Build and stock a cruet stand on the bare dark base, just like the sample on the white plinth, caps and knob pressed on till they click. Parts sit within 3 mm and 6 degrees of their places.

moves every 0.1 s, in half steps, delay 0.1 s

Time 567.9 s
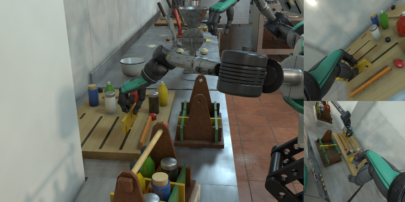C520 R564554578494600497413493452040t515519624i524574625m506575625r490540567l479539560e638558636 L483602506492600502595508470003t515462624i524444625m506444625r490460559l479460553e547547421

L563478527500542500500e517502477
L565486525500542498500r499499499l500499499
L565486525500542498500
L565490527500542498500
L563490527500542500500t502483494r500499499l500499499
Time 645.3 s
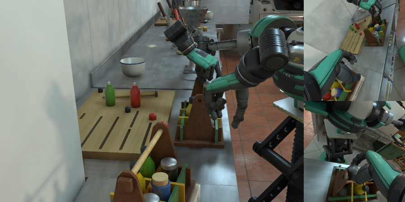C520 R549593541509599512589497454029t516525624i524567626m506570625r489543556l478542551e548577614 L542579432496600505559507420040t515481624i524425626m507425625r490459566l479461559e637548412

R502524501
R500534500
R500542500
R500546500
R500542500
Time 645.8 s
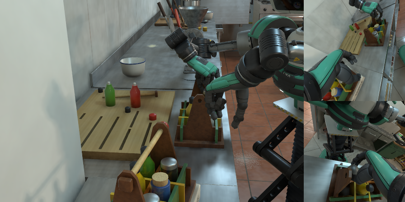C520 R549600541508599512589498454029t516525624i524567626m506570625r489543556l478542551e549579616 L542579432496600505559507420040t515481624i524425626m507425625r490459566l479461559e637548412

R500534500
R500522500
R502514501
hold
R500502500
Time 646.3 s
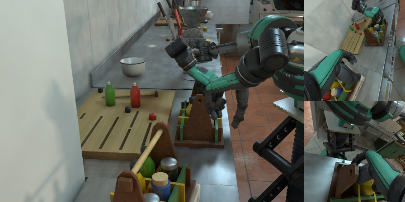C520 R549607541508599512589498454029t516525624i524567626m506570625r489543556l478542551e550582617 L542579432496600505559507420040t515481624i524425626m507425625r490459566l479461559e637548412

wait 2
Rt500509498i500495499m500496499
R500500500t499500500i500500501m500500501
Rt500499500i500501500m500501500
R500498500t500499500i499502500m500502500
R500488500t500499500i500502499m500502499
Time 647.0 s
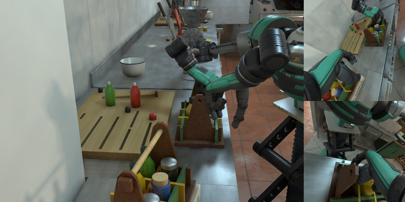C520 R549607541508599512589498454032t516523624i524568626m506571625r489543556l478542551e550582617 L542579433496600505559507420040t515481624i524425626m507425625r490459566l479461559e637548412

R500476500t500498500i500503500m500503500
R500464500t500496500i500504500m500503500e492480497
R500454500t500497500m500501500
R492434501500506500500i500504500m500501500r500499502l500499501
R480418500500512500500r500498506l501498505
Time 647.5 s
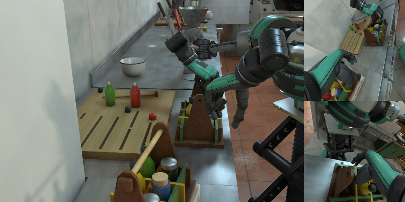C520 R549601541508599512589498454040t516519624i524573626m506575625r489543556l478542551e549579616 L542579432496600505559507420040t515481624i524425626m507425625r490459566l479461559e637549412

R463424502499524502500t499500500r500498504l501498504
R448444503500534503500r500498506l501498504
R439468504500540503500t499500500r500499505l501498503
R438484503499542504500
R438496503499542504500l501500502
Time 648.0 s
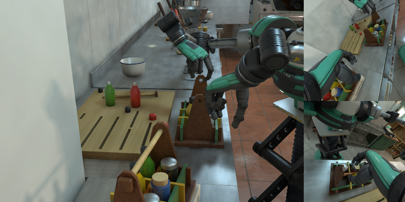C520 R539585541509599510577499436042t515519624i524575626m506575625r490540563l479538556e548573615 L542579432496600505559507420040t515481624i524425626m507425625r490459566l479461559e637549412

R436502504499542504500r500500502e507490518
R436508504499540504500l500501501e508492519
R438512503499540504500
R439516504498540503500l500501501
R439518504498542503500
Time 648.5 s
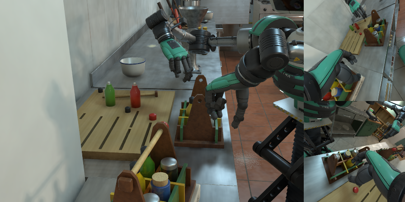C520 R523586542509599506550501413042t515519624i524575626m506575625r490540566l479539559e549571619 L542579432496600505559507420040t515481624i524425626m507425625r490459566l479461559e637549412

R442516506499542504500
R445516506499542504500
R448516505499540504500
R448516505499540504500
R451516505499540504500
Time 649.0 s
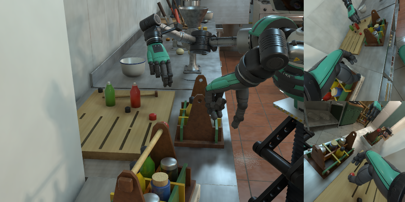C520 R508591543508600502516501401042t515519624i524575626m506575625r490540566l479539559e551572622 L542579432496600505559507420040t515481624i524425626m507425625r490459566l479461559e637549412

R454516508499542504500
R456516509499542504500
R457514510499540504500e509496517
R460514510499540504500
R463514509499542504500
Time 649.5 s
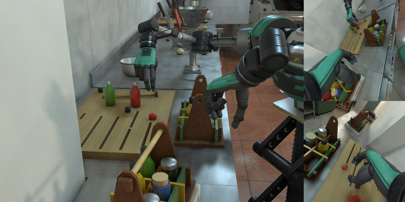C520 R497595544506600499480500402042t515519624i524575626m506575625r490540566l479539559e552573624 L542579432496600505559507420040t515481624i524425626m507425625r490459566l479461559e637549412

R464516510499542504500
R466516512499540504500
R467516513499540504500
R470516513499540504500
R473516512499542504500
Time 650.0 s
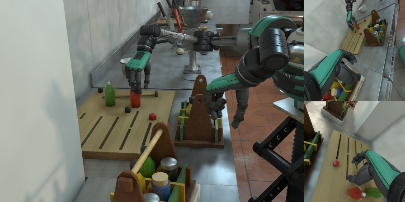C520 R487599547502600497447499415042t515519624i524575626m506575625r490540566l479539559e554573627 L542579432496600505559507420040t515481624i524425626m507425625r490459566l479461559e637549412

R473516512499542504500
R472518514499542504500
R472520514500540503500
R472524514500540503500
R473526512499540504500
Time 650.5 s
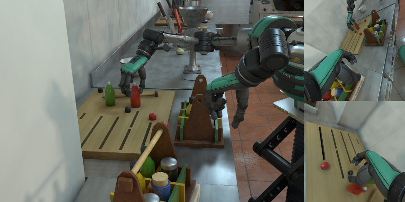C520 R480603550498600497421497439042t515519624i524575626m506575625r490540566l479539559e555574629 L542579432496600505559507420040t515481624i524425626m507425625r490459566l479461559e637549412

R476530512499538504500e498502496
R479532511499536504500
R483536509500528503500
R488538506500518500500
R493526502500508500500
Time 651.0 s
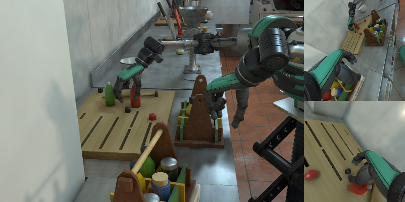C520 R474611553494600497406494466042t515519624i524575626m506575625r490540566l479539559e555575628 L542579432496600505559507420040t515481624i524425626m507425625r490459566l479461559e637549412

hold
hold
hold
hold
hold
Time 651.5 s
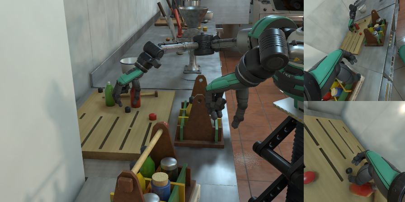C520 R473614554494600498405494470042t515519624i524575626m506575625r490540566l479539559e554576627 L542579432496600505559507420040t515481624i524425626m507425625r490459566l479461559e637549412

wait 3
R501510498t500505500i500493499m500495500
R501522498500502503500t500511500i500488499m500490500
R503530500t500512500i500487500m500489500
R503526500t500511500i500489500m500489500
R501516498t500503499i500499500m500499500
Rt501513496i499494498m499494498r500500498l500500499
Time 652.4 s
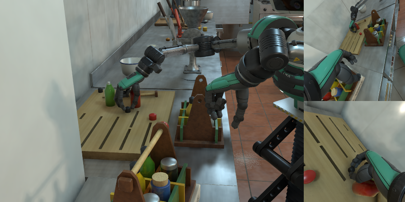C520 R473619554493600498405493471018t515530624i524562626m506564625r490540566l479539559e555578627 L542579432496600505559507420040t515481624i524425626m507425625r490459566l479461559e637549412

Rt503526489i498489495m499489494r500500497l500500497
Rt504532485i497483493m499483492l501500497
Rt504530486r500500497
Rr500500497l501501498
Rl501500498
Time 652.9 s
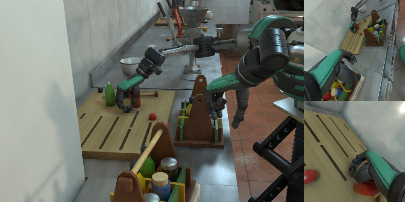C520 R473620553493600498405493471012t515535623i524560624m506562624r490540563l479539556e555578627 L542579432496600505559507420040t515481624i524425626m507425625r490459566l479461559e637549412

Rr500500497l500500498
Rl500500498
hold
R500492500r500501497l500501498
R502478501
R500450503
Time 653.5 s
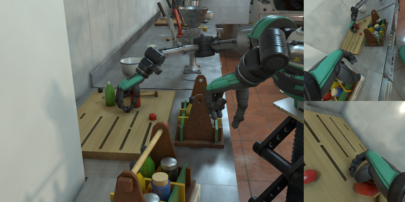C520 R473619553493600498405493471012t515535623i524560624m506562624r490540558l479540553e555578627 L542579432496600505559507420040t515481624i524425626m507425625r490459566l479461559e637549412

R501426506
R504408511498502499500r500501499l500501499e496466505
R510404520500504500500
R515406537500508500500
R520416553501512498500t503528487r500501499
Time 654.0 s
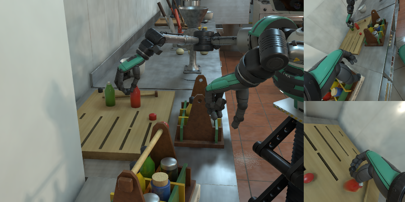C520 R475600556493600498404493472012t515535623i524560624m506562624r490542557l478541551e555572628 L542579432496600505559507420040t515481624i524425626m507425625r490459566l479461559e637549412

R523440565500514497500
R523466565500514500500
R516498548
R509520527501504498500
R503522510
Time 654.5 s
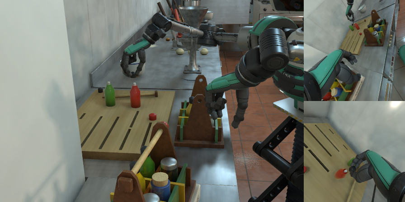C520 R479590570493600498402493482012t515535623i524560624m506562624r490542556l478542551e561568636 L542579433496600505559507420040t515481624i524425626m507425625r490459566l479461559e637549412

hold
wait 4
R500500500
hold
hold
R501500498
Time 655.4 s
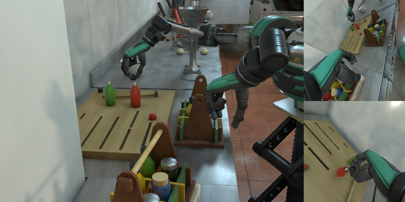C520 R480593570494600499402494482012t515535623i524560624m506562624r490542556l478542551e561569637 L542579432496600505559507420040t515481624i524425626m507425625r490459566l479461559e637549412

R502502494
R503504490t502528488r499501500
R504504488
R504504488497502500500
R504502488
R502502491
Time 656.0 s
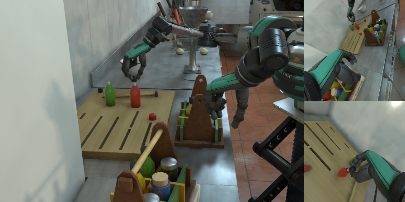C520 R480594568494600498402494483012t514534623i524560624m506562624r489543556l478542551e561569637 L542579432496600505559507420040t515481624i524425626m507425625r490459566l479461559e637549412

Rt503527488i497486494
R500502500
R502506501
R502510501t503526489i498486495
R500510500m500485493
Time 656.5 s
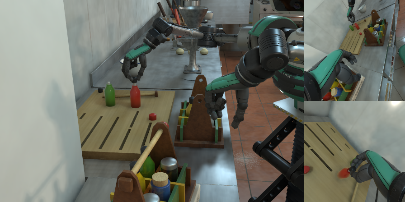C520 R480594567494600498402493483012t514534623i523560624m506562624r489543556l478542551e561570636 L542579432496600505559507420040t515481624i524425626m507425625r490459566l479461559e637549412

R500510500t503527488
R500512500
R500512500t503526489
R500510500
R502512501
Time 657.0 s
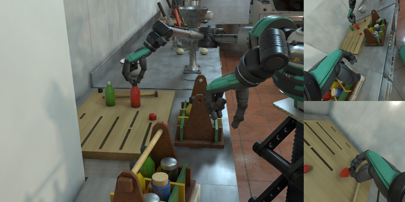C520 R480597567494600498402493483012t514534623i524560625m506562624r489543556l478542551e561570637 L542579432496600505559507420040t515481624i524425626m507425625r490459566l479461559e637549412

R500516500t503525490i498487495m499486494
R500518500
R499522502
R499526502
R499530502
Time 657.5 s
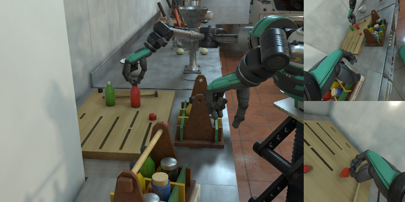C520 R481597567492600497402492483012t514534623i525559624m506562624r489543556l478542551e561571637 L542579432496600505559507420040t515481624i524425626m507425625r490459566l479461559e637549412

R499530502
R497502500501500498500t505528487
hold
hold
hold
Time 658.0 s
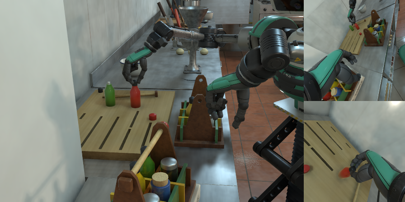C520 R480597567493600498402492483012t514535623i525560625m506562624r489543556l478542551e561571637 L542579432496600505559507420040t515481624i524425626m507425625r490459566l479461559e637549412

hold
hold
R500496500501498498500t504527488
R502484497
R516462479t504526489
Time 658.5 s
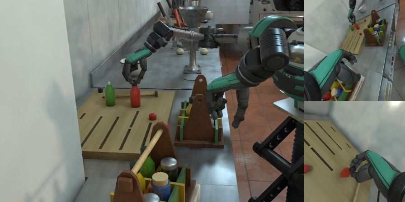C520 R481597567493600498402493483011t514535623i525560625m506562625r489543556l478542551e561571637 L542579432496600505559507420040t515481624i524425626m507425625r490459566l479461559e637549412

R536446457
R557446433t504525490m499486494
R569458420
R574468413t504524490i497488496m500487494
R574474413t503524490i497489496e468488453
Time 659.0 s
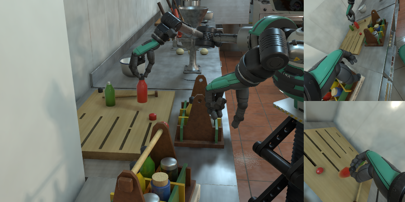C520 R490587555493600498402493482012t514534623i525560625m505562625r489543556l478542551e557569632 L542579432496600505559507420040t515481624i524425626m507425625r490459566l479461559e637549412

R575480412t503523490e467486447
R575482412500500500500m500488495e467488442
R577484410t502522491e465490430
R577486410e466490423
R576490410e469488418
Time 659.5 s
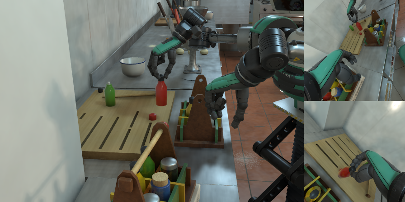C520 R508582533492600498402492482012t515534623i524560625m507562625r489543556l478542551e549566618 L542579433496600505559507420040t515481624i524425626m507425625r490459566l479461559e637549412

R575494412e474484415
R572500416e483466424
R566508424e490450437
R547518445e495464454
R530524465e496490469
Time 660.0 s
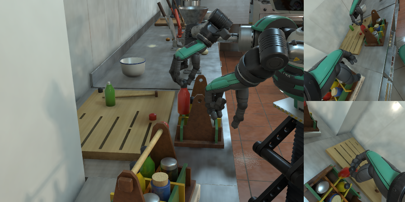C520 R526582512492600498402492482012t514534623i524560625m507562625r489543556l478542551e543560599 L542579432496600505559507420040t515481624i524425626m507425625r490459566l479461559e637548412

R514518485
hold
hold
hold
hold
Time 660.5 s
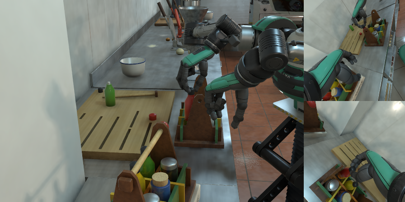C520 R530585507493600498402492482012t514534623i524560625m507562625r489543556l478542551e542558595 L542579432496600505559507420040t515481624i524425626m507425625r490459566l479461559e637549412

hold
hold
hold
Rt502522491i498490496
R499498502
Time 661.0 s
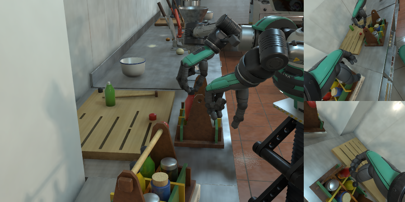C520 R530585507493600498402493482012t514534623i524560625m507562625r489543556l478542551e542558595 L542579432496600505559507420040t515481624i524425626m507425625r490459566l479461559e637549412

hold
hold
Rt502523491i498489496m499487494
hold
hold
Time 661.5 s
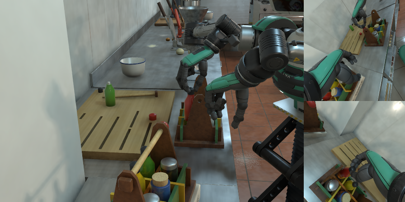C520 R530585507493600498402493482012t514534623i525560625m506562625r489543556l478542551e542558595 L542579432496600505559507420040t515481624i524425626m507425625r490459566l479461559e637549412

R503506500502500501500
R503514500
R503524500
R502532501
R502542501
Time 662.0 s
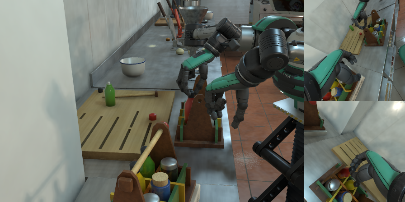C520 R530589507492600499402492482012t514534623i525560625m506562625r489543556l478542551e542560595 L542579432496600505559507420040t515481624i524425626m507425625r490459566l479461559e637549412

R502546501
R500542500
R500534500
R500522500
R502514501
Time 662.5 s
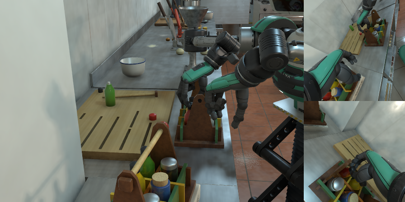C520 R530599507492600499402492482012t514534623i525560625m506562625r489543556l478542551e542565596 L542579432496600505559507420040t515481624i524425626m507425625r490459566l479461559e637549412

hold
hold
R500502500
hold
hold
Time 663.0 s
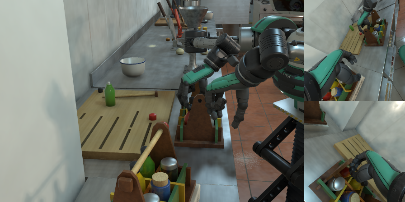C520 R530600507492600499402492482012t514534623i525560625m506562625r489543556l478542551e542566596 L542579432496600505559507420040t515481624i524425626m507425625r490459566l479461559e637549412

Rt501512496i498495498m500493497
R502500501t500499500i500499500m500499500
Ri500501500m500501500
R500498500t500499500i500501500m500501500
R500492500t500499500i500502500m500502500
R500482500t500498500i500503500m500503500e501484496
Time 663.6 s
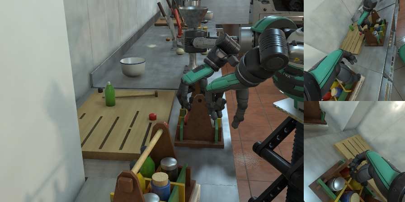C520 R530600508492600499402492482016t514532624i525562625m506564625r489543556l478542551e542566596 L542579432496600505559507420040t515481624i524425626m507425625r490459566l479461559e637549412

R500470500t500490500i500509500m500509500r500498503l500500502
R498464503t501487500i499512500m500511500r500499503l500499503
R482462524503500500500t501489501m500508500r500498507l501497504
R458462548504500501500l501498505
R436472570507500500500r500500504l500500503
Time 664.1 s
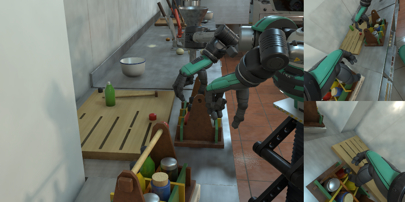C520 R528592510492600500402492482040t515520624i524574625m506575625r490541561l478539555e542562597 L542579432496600506559507420040t515481624i524425626m507425625r490459566l479461559e637549412

R428484581507500500500r500500502l500500503
R424492586507500500500r500500502e522498577
R424496586506500502500l501499502e525498572
R424498586506500502500e528500569
R424500586506500502500r500499501e526504555
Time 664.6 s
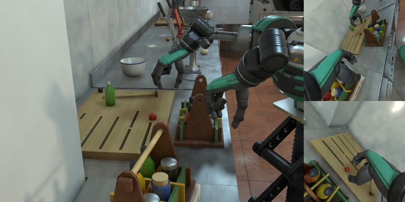C520 R510589530492600505402493481042t515518625i524575625m506576625r490541565l478539559e547561615 L542579432496600506559507420040t515481624i524425626m507425625r490459566l479461559e637549412

R424502586506500502500e527502553
R423504584506500502500
R423504584506502502500
R426504584509502502500
R426504584509500502500
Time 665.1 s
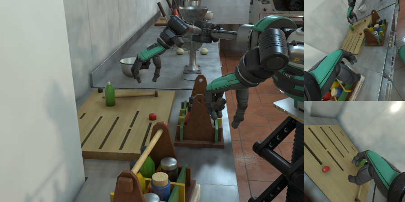C520 R491590552491599511402493481042t515518625i524575625m506576625r490540566l479539559e553562627 L542579432496600505559507420040t515481624i524425626m507425625r490459566l479461559e637549412

R424506586506500502500
R424508586506500502500
R426510584506500502500
R426510584508500503500e505498506
R426512584508500503500e504496505
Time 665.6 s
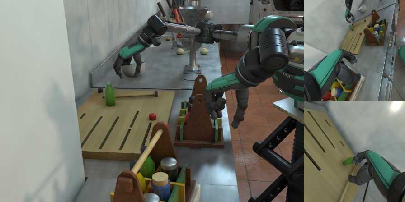C520 R472592573491598517402494481042t515518625i524575625m506576625r490540566l479539559e557564632 L542579433496600505559507420040t515481624i524425626m507425625r490459566l479461559e637549412

R426514584508500503500
R424520583506500502500
R424520580506500502500
R426526580506500502500
R429536579508500503500
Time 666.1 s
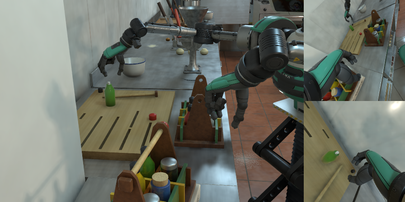C520 R453597595490597523402494480042t515518625i524575625m506576625r490540566l479539559e556564630 L542579432496600505559507420040t515481624i524425626m507425625r490459566l479461559e637549412

R432544576
R441556563506500502500 L500500500
R451562551505500504500
R468558531
R483548515
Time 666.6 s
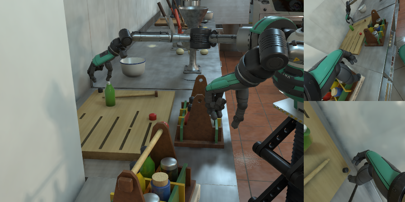C520 R439609612489596527402494480042t515518625i524575625m506576625r490540566l479539559e550568622 L542579432496600505559507420040t515481624i524425626m507425625r490459566l479461559e637549412

R496528502502500501500
hold
hold
R500500500
hold
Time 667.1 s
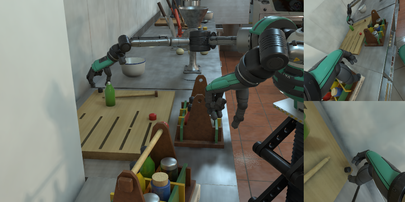C520 R437614613488595528402494480042t515518625i524575625m506576625r490540566l479539559e549570620 L542579432496600505559507420040t515481624i524425626m507425625r490459566l479461559e637549412

hold
hold
R501510498t500506500i500495500m500494500e500496500
R502522497t500512500i500490500m500489500
R501528498t500513500i500489500m500488500
R500528500t500512500i500489500m500488500
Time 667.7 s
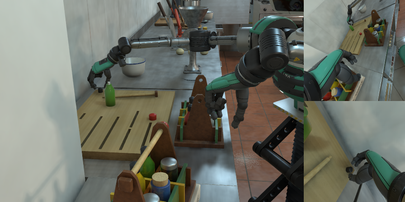C520 R438617612488595528402494480028t515526625i524569625m506568625r490540566l479539559e550570620 L542579432496600505559507420040t515481624i524425626m507425625r490459566l479461559e637549412

R500516500t500504499i499498500m500498499
Rt502515495i499493498m500493497r500501498l500501499
Rt504527489i498489496m499488494r500500497l501500497
Rt504533485i498484494m499483493
Rt503524490i498488496m499487495r500500497l501501497
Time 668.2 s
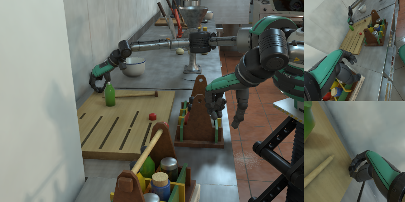C520 R438620612488595528402494480013t515534624i524562625m506562625r490540564l479539557e550571620 L542579432496600505559507420040t515481624i524425626m507425625r490459566l479461559e637549412

Rt502521491m500488495r500500497l501501497
hold
Rt502521492r500500497l500500498
hold
Rt502521492r500501497l500500498
R500492500
R501478498
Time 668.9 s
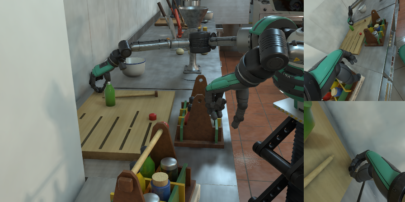C520 R438620612488595528402494480013t515534624i524562625m506562625r490540559l479540553e550571620 L542579432496600505559507420040t515481624i524425626m507425625r490459566l479461559e637549412

R505454486t502520492i498490496m500489495r500501498l500501499
R513436473
R523426450
R530428435t502523491i498489496m499488494r500501499l500501499
R533434424t503527489i498487496m499486494r500502499
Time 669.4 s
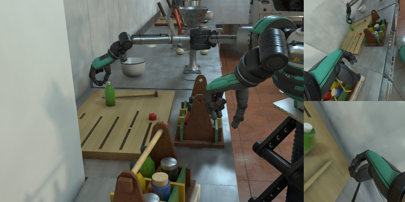C520 R440609607488595528402494480013t515534624i524562624m506562625r490541556l478541551e550568622 L542579433496600505559507420040t515481624i524425626m507425625r490459566l479461559e637549412

R535440421t503530486i497485494m499484492
R536442417t504532485i497484494e498476493
R536448417t503531486e494476488
R536458420e492480484
R533474427
